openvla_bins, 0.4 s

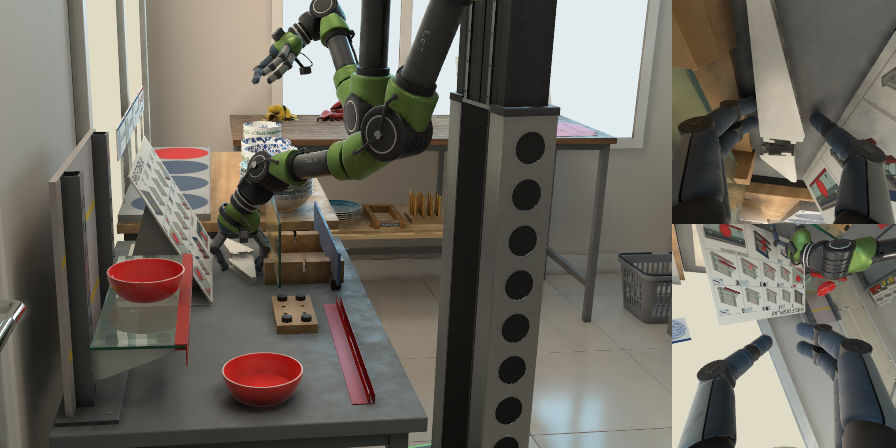R -170 -344 2010, -45 70 -55, 70 -10 -71, 25, tips 0 -22 145, 12 21 146, -12 20 146. L -208 87 1902, 0 85 52, -99 7 -12, 56, tips 0 37 145, 12 -36 146, -12 -36 147. Base. Camera 591, 2 -96 -28

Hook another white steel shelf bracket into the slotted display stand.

128 128 128 128 128 128 51 128 128 128 128 128 128 128 128 128 128 128 128 128 128 128 91 128 122 128 128 135 128 128 129 128 128 128 128
